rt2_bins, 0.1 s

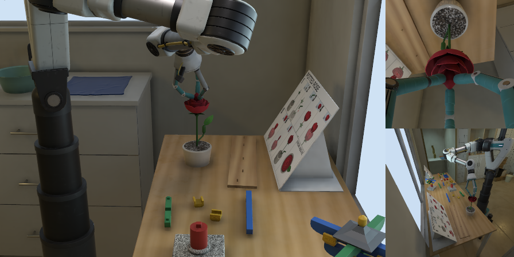R 453 45 241, 35 43 -83, -40 87 28, 14, tips 0 -14 199, 11 7 198, -12 7 199. Base. Camera -98 -1296 699, 35 86 -37, 93 -37 -1

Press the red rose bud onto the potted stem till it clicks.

0 128 128 128 128 128 128 228 128 126 128 130 129 128 127 129 128 128 128 128
